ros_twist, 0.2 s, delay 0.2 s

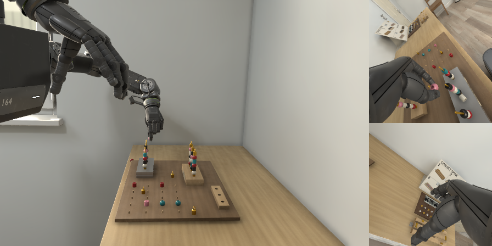R 434 -307 378, 0 0 -100, 100 0 0, 81, tips 13 -10 103, 18 89 104, 3 90 105, -11 90 102, -24 88 86. L 393 342 143, 1 -1 -100, -35 94 -1, 4, tips 13 -27 105, 13 -51 105, 6 -37 58, -8 -35 51, -18 -33 46. Base. Camera 608 -710 416, -8 98 -20, 100 9 3

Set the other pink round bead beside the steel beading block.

right_twist: {linear: {x: 0.000, y: 0.000, z: 0.000}, angular: {x: 0.00, y: 0.00, z: 0.00}}
right_gripper: {position: 0.081}
right_thumb: {thumb_x: 0.000, thumb_y: 0.000, thumb_z: 0.000}
right_index: {index_x: 0.000, index_y: 0.000, index_z: 0.000}
right_middle: {middle_x: 0.000, middle_y: 0.000, middle_z: 0.000}
right_ring: {ring_x: 0.000, ring_y: 0.000, ring_z: 0.000}
right_little: {little_x: 0.000, little_y: 0.000, little_z: 0.000}
left_twist: {linear: {x: -0.015, y: 0.023, z: 0.004}, angular: {x: 0.00, y: 0.00, z: 0.00}}
left_gripper: {position: 0.000}
left_thumb: {thumb_x: 0.000, thumb_y: 0.000, thumb_z: 0.000}
left_index: {index_x: 0.000, index_y: 0.000, index_z: 0.000}
left_middle: {middle_x: 0.000, middle_y: 0.000, middle_z: 0.000}
left_ring: {ring_x: 0.000, ring_y: 0.000, ring_z: 0.000}
left_little: {little_x: 0.000, little_y: 0.000, little_z: 0.000}
cmd_vel: {linear: {x: 0.000, y: 0.000}, angular: {z: 0.00}}
